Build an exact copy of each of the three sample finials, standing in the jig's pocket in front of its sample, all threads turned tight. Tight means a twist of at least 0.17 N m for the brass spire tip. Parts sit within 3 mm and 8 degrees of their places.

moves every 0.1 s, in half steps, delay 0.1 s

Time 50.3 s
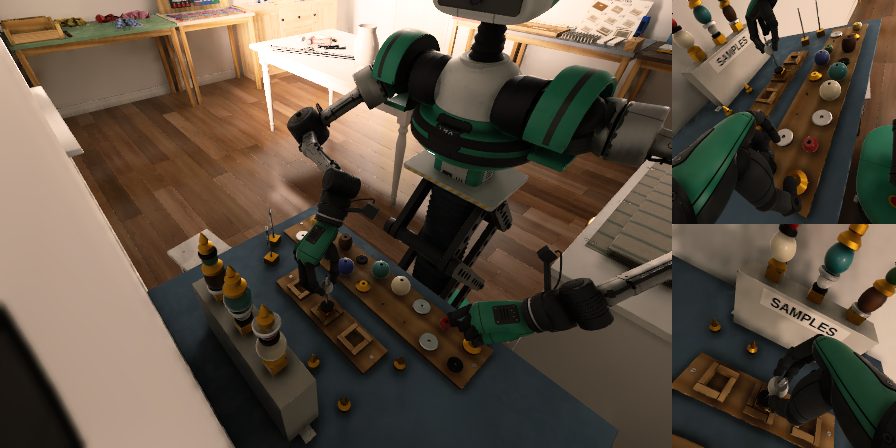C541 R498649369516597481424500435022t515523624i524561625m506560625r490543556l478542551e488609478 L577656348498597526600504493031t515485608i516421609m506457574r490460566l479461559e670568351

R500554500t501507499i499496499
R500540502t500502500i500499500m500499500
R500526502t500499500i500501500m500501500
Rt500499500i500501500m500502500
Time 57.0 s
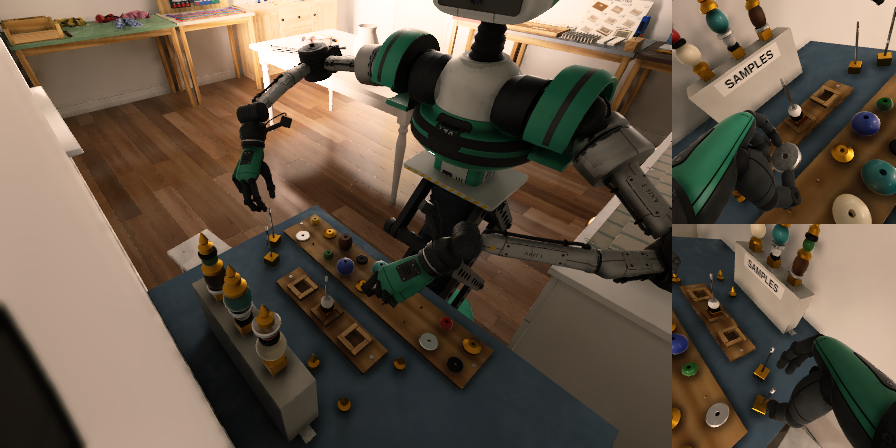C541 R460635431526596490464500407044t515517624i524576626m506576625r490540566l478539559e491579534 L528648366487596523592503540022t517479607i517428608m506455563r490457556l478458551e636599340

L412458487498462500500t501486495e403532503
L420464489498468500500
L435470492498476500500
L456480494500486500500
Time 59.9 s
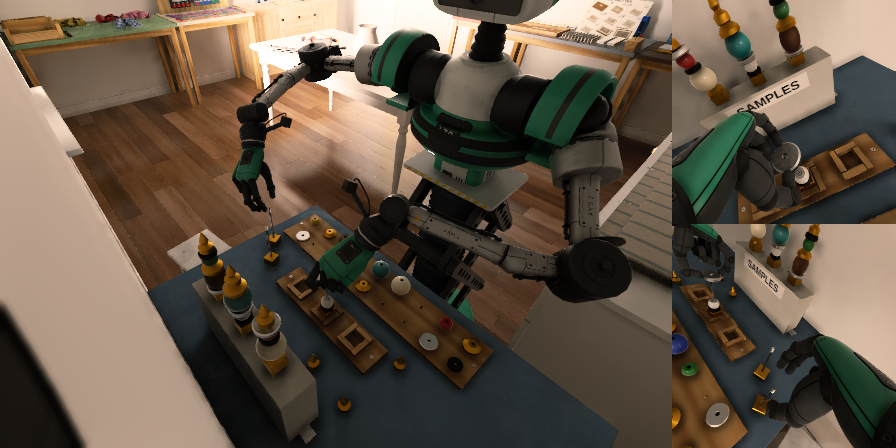C541 R460635431526596490464500407044t515517624i524576626m506576625r490540566l478539559e492579534 L501642367481597517576504565022t517479607i517428608m506455563r490457556l478458551e609608344

L500522500t502494498i500507498
L502544500
L502556500t500494498e507516507
L500560502m500501501e505516507
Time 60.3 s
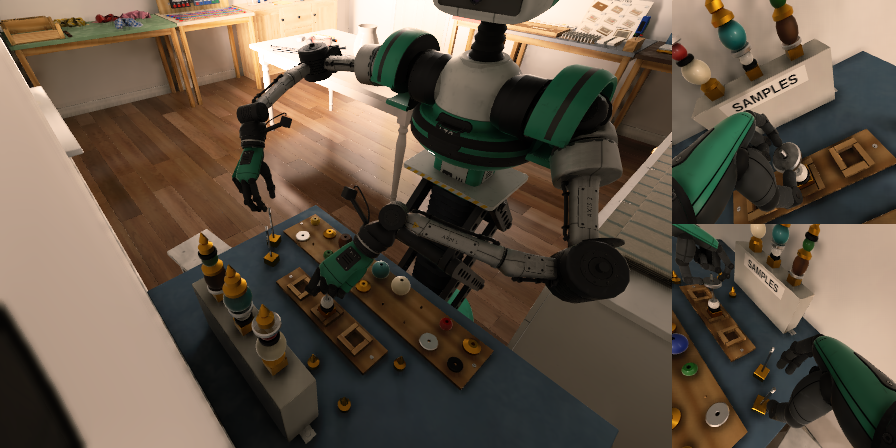C541 R460635431526596490464500407044t515517624i524576626m506576625r490540566l478539559e491579534 L501650367481597517576503565023t518479607i517428609m506454562r490456555l478458550e610610345

L500554500t500495498i501505498e506514509
L500542500t500498499i500502499m501500500e504512509
L500528500t500501500i500499500m500499499e503508506
L500514502t500502500i500499500
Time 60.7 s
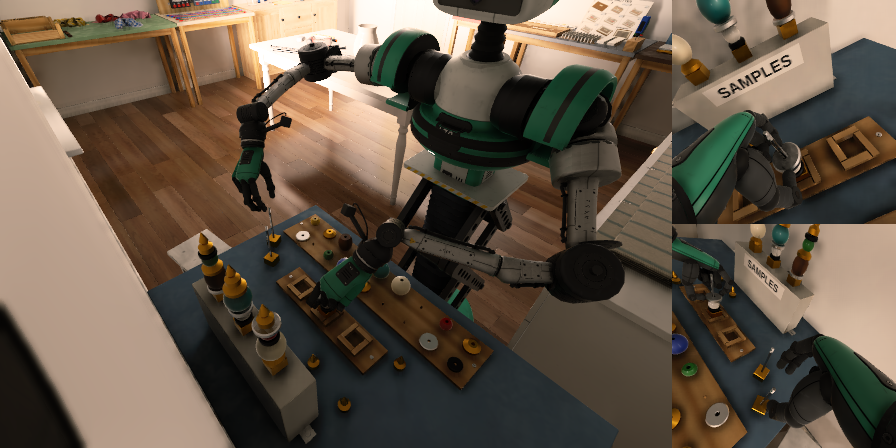C541 R460635431526596490464500407044t515517624i524576626m506576625r490540566l478539559e491579534 L501659367481597517576503565023t518479606i516428609m507455562r490456555l478458550e610613347

Lt500503500i500498500
Lt499503500i500497500
Lt499505502i499493500m500501503r500501502l500501501
Lt499504502i499494501m500501506r500501504l501503503
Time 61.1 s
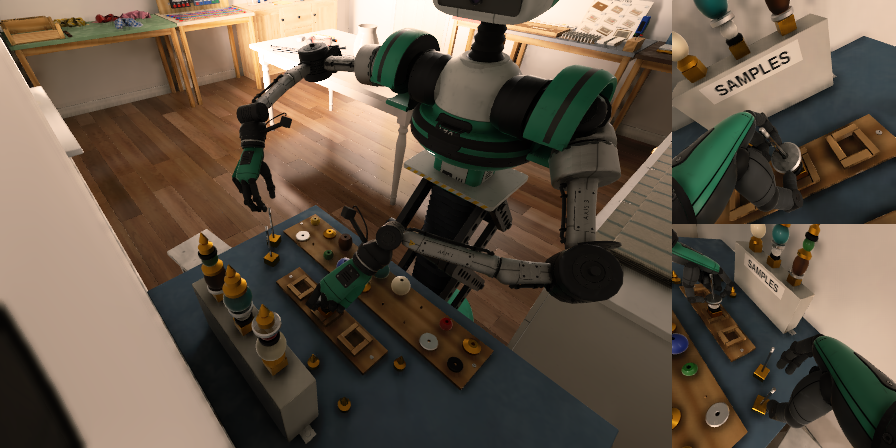C541 R460635431526596490464500407044t515517624i524576626m506576625r490540566l478539559e492579534 L501659367481597517576504565029t517483607i516424608m506454562r490457555l478458550e610613347

Lt499503502m500503508r500502507l500502504
Lt499501500i500499500m500502508r500501504l501501506
L500492500m500500506r500503504l501500505
L500480500m500499504r500502504
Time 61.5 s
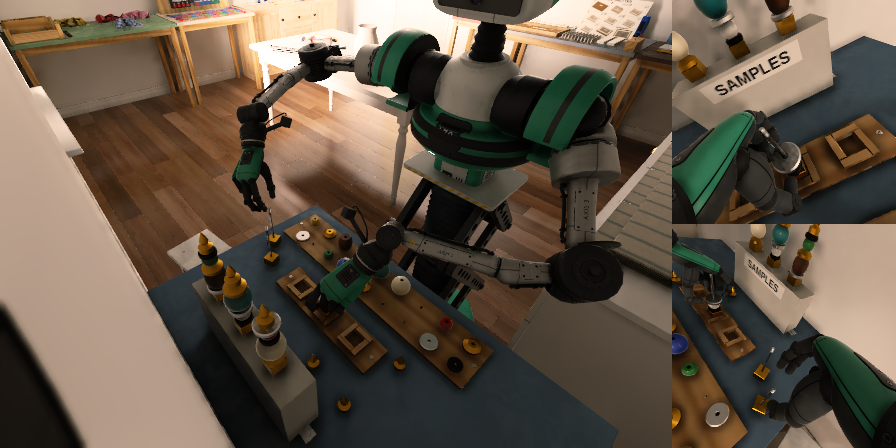C541 R460635431526596490464500407044t515517624i524576626m506576625r490540566l478539559e492579534 L501659367481597517576504565032t516486608i516420609m506457572r490459562l478460556e610613347

L502458498l501501502
L502436498l500500502
L508424498500502500500t500498500i500502500r500499502
L522430498500508500500t500495499i501505499m500500499r500499499l500500499
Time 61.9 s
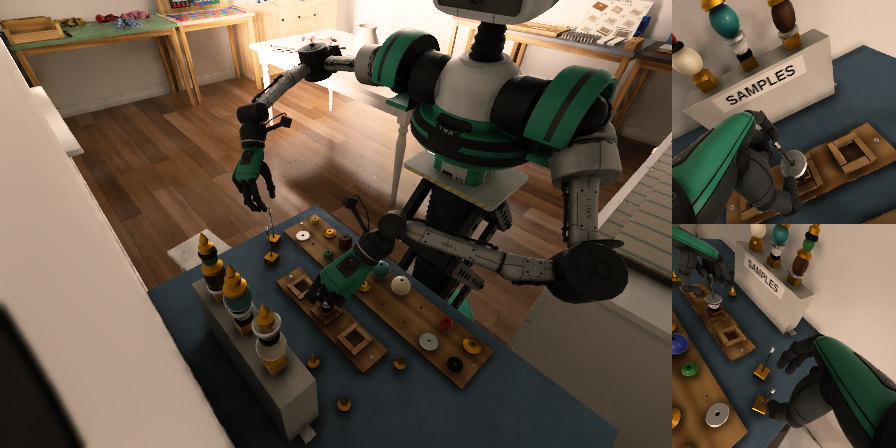C541 R460635431526596490464500407044t515517624i524576626m506576625r490540566l478539559e492579534 L502648367480596517576504565032t516485608i516421609m506456574r490460565l479461559e610610345

L546450495500514500500t500499500i500502500m500500501r500499501l500500501
L574478492500520500500t500497499i500503499m500500499r500500499l500500499e579466475
L594506492502524500500t500502499i500498499m500500501r500500501l500500501
L600524491502528500500
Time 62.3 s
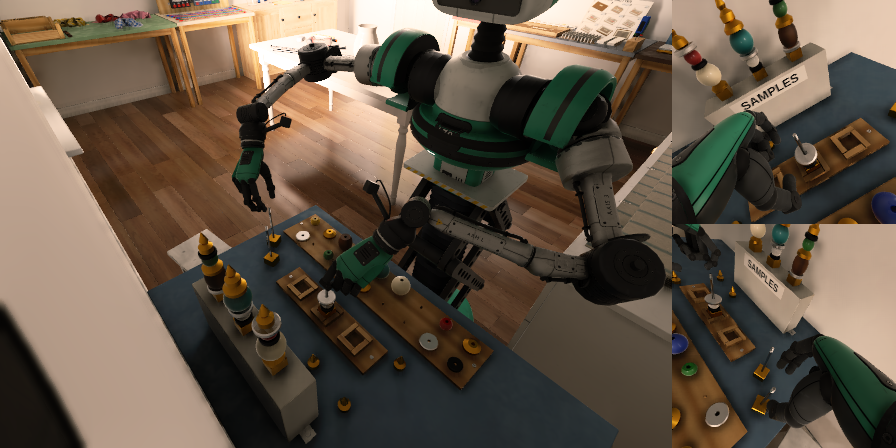C541 R460635431526596490464500407044t515517624i524576626m506576625r490540566l478539559e491579534 L515642366483597519583504555027t516482607i516424608m506456573r490460565l478461559e624603340

L600538491502528500500t500502500
R500500500 L596546491500528500500
L588546493502524500500
L574540494502518500500
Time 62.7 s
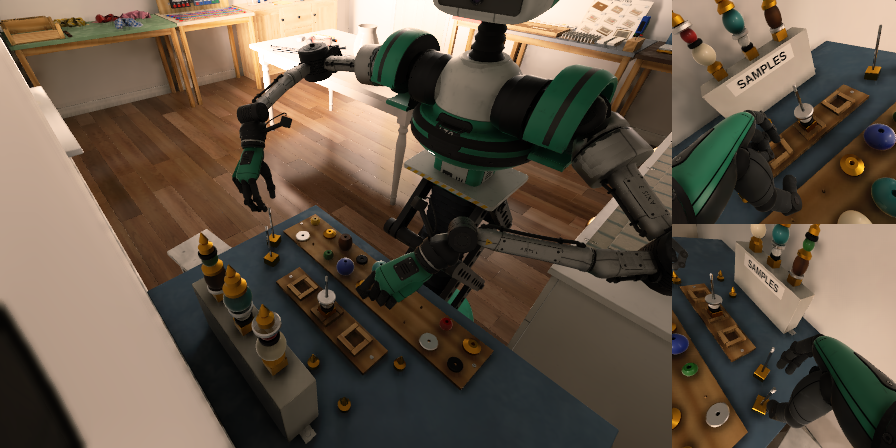C541 R460635431526596490464500407044t515517624i524576626m506576625r490540566l478539559e492579534 L534650365487597523592504538030t516484607i516422607m506456574r490460566l478461559e645595341

L556532493502512500500
L538524497500508500500
L522514498500506500500
hold
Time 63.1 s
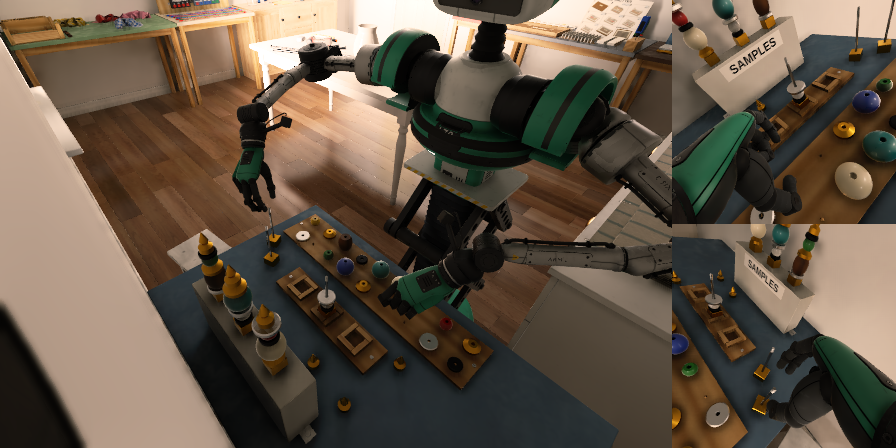C541 R460635431526596490464500407044t515517624i524576626m506576625r490540566l478539559e491579534 L543655364488596524595504532030t516484607i516422607m506456574r490460566l478461559e653590342

L502502500
hold
hold
R500514500
R500532500498502500500
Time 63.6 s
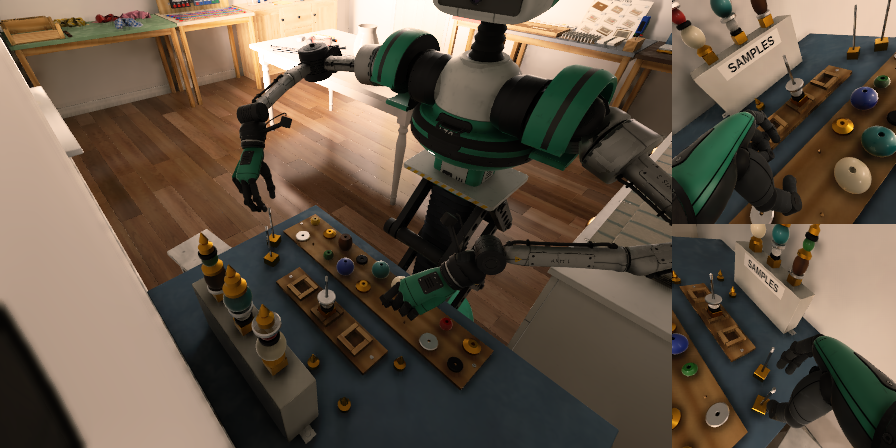C541 R460636431526596490464500407044t515517624i524576626m506576625r490540566l478539559e491580533 L543656364488596524595504532030t516484607i516422607m506456574r490460566l478461559e653590342

R500562498498504500500
R500584500
R500602500500502500500
R500602500e492530479
